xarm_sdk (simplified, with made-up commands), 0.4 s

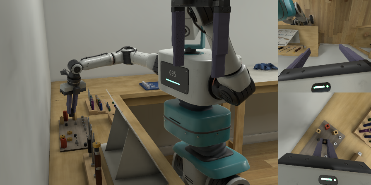R 408 -619 86, 9 -26 -96, -95 -30 0, 18. L 383 485 508, 0 0 -100, 0 100 0, 128. Base. Camera 770 1033 635, -41 -87 -27, -90 43 -2
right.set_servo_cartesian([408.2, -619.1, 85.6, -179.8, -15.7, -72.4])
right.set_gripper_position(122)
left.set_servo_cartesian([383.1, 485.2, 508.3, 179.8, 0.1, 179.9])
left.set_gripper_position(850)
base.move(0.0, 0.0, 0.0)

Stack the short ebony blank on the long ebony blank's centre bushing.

right.set_servo_cartesian([412.3, -531.4, 125.0, -179.8, -15.5, -61.2])
right.set_gripper_position(0)
left.set_servo_cartesian([383.2, 485.3, 508.3, 179.9, 0.1, 179.9])
base.move(-0.1, 0.0, 0.0)
